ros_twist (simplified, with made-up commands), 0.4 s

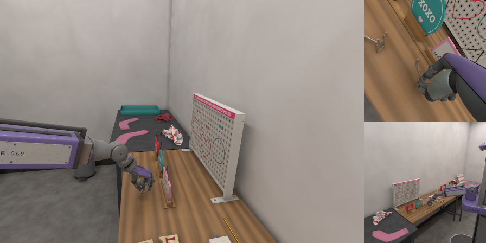R 615 25 38, -8 -7 -99, 100 1 -8, 11, tips 23 46 119, 22 62 122, 4 83 123, -8 25 75, -17 29 66. Base. Camera 344 -616 567, 57 77 -29, 81 -58 6

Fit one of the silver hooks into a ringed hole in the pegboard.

twist: {linear: {x: 0.007, y: -0.004, z: -0.002}, angular: {x: 0.65, y: -0.05, z: 0.07}}
gripper: {position: 0.000}
thumb: {thumb_x: 0.000, thumb_y: 0.000, thumb_z: 0.000}
index: {index_x: 0.000, index_y: 0.000, index_z: 0.000}
middle: {middle_x: 0.000, middle_y: 0.000, middle_z: 0.000}
ring: {ring_x: 0.000, ring_y: 0.000, ring_z: 0.000}
little: {little_x: 0.000, little_y: 0.000, little_z: 0.000}
cmd_vel: {linear: {x: 0.000, y: 0.000}, angular: {z: 0.000}}
